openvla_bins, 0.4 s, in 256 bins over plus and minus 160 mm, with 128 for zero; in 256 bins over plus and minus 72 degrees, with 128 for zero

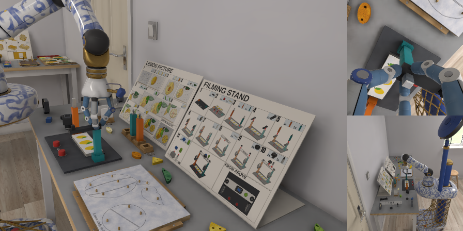R -242 24 916, -7 95 32, -83 12 -55, 19, tips 0 -14 145, 17 9 146, -17 9 146. Base. Camera 476, 4 -94 -33

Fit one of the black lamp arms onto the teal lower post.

127 129 128 128 128 128 28 128 117 133 149 136 140 107 136 140 128 128 128
